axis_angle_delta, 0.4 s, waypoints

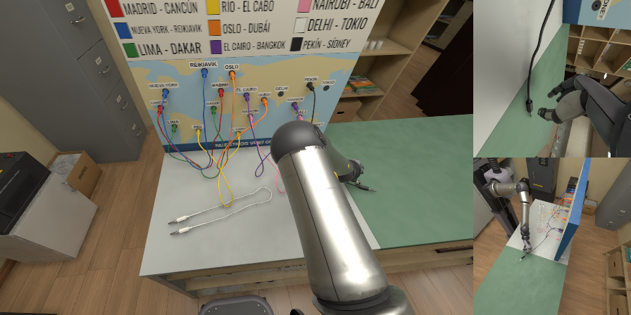R 468 -485 53, -25 -67 -70, 93 -36 0, 16, tips 12 20 104, 13 59 105, 5 37 63, -9 34 55. Base. Head -6 49. Camera 129 -10 609, 66 -6 -75, -10 -99 0

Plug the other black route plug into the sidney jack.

position: -0.8 -2.1 -1.6; rotation: 0.01 0.67 0.74 0.7; gripper: 1.5; thumb: 0.0 0.0 0.0; index: 0.0 0.0 0.0; middle: 0.0 0.0 0.0; ring: 0.0 0.0 0.0
base: 0.0 0.0 0.0
